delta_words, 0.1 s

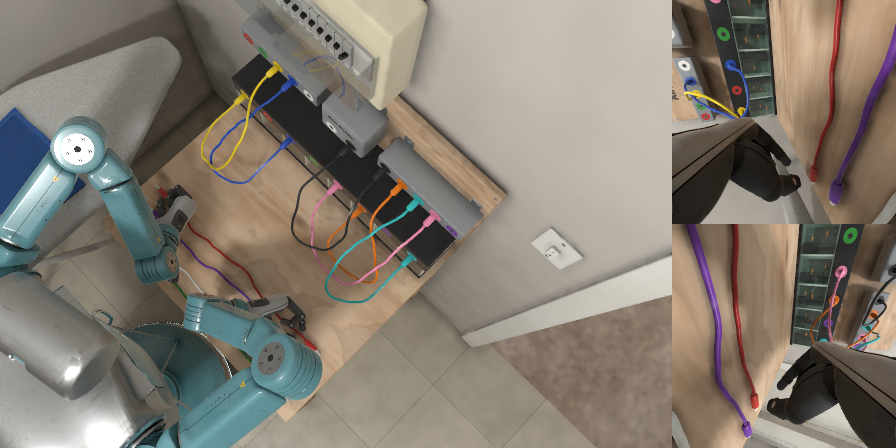R -85 1434 112, 57 61 -55, 72 -4 70, 7, tips 15 31 124, 16 62 125, 6 44 74. L -381 1435 412, -53 62 58, -72 4 -70, 8, tips 15 -31 124, 15 -63 125, 6 -44 74. Base. Camera 1486, 0 97 24, 100 0 0

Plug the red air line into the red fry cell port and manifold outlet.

R right 2 down 1 near 2 tipaway 0 close 1t500500500i500500500m500500500 L right 2 up 1 near 2 tipaway 0 open 1t500500500i500500500m499500500 B500497500
